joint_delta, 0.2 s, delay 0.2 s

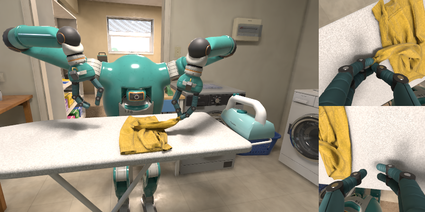R joints 148 89 -102 119 -57 77 -31, 428 -196 986, 1 23 -97, -6 -97 -23, 20, tips 0 -19 145, 12 18 146, -12 18 146. L joints 139 66 -99 94 -57 78 -67, 526 129 957, -5 -18 -98, -47 -86 18, 0, tips 0 7 146, 12 -4 147, -12 -2 147. Torso joints 368. Camera 1115 -94 1165, -94 22 -28, 22 98 2

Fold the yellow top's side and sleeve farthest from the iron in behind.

R500500500500500500500501t500499500i500500500m500501500 L513464523431526557461500t500472482i500523487m500523487
